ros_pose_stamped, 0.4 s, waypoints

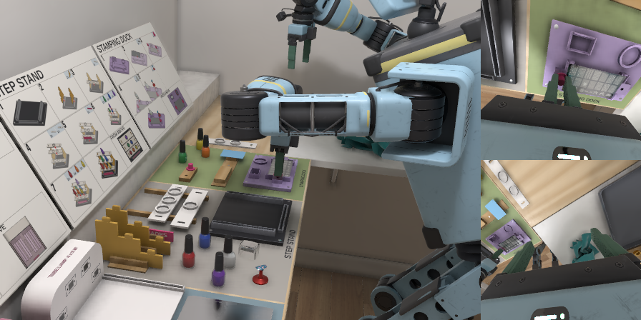R 527 -290 264, -1 0 -100, 0 -100 0, 110. L 414 75 46, 1 0 -100, 30 -95 0, 12. Base. Camera -77 1273 622, 42 -82 -39, -88 -47 5
right_pose: {position: {x: 0.5274, y: -0.2900, z: 0.2640}, orientation: {x: -1.000, y: 0.000, z: 0.003, w: 0.000}}
right_gripper: {position: 0.1100}
left_pose: {position: {x: 0.4142, y: 0.0752, z: 0.0462}, orientation: {x: 0.988, y: 0.151, z: 0.004, w: 0.002}}
left_gripper: {position: 0.0122}
base: {forward: 0.0000, left: 0.0000, turn_left: 0.000}

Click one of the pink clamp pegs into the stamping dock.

right_pose: {position: {x: 0.5278, y: -0.2903, z: 0.2637}, orientation: {x: -1.000, y: 0.000, z: 0.003, w: 0.001}}
left_pose: {position: {x: 0.4142, y: 0.0752, z: 0.0347}, orientation: {x: 0.988, y: 0.151, z: 0.005, w: 0.002}}
left_gripper: {position: 0.0000}
base: {forward: -0.0002, left: 0.0002, turn_left: 0.000}
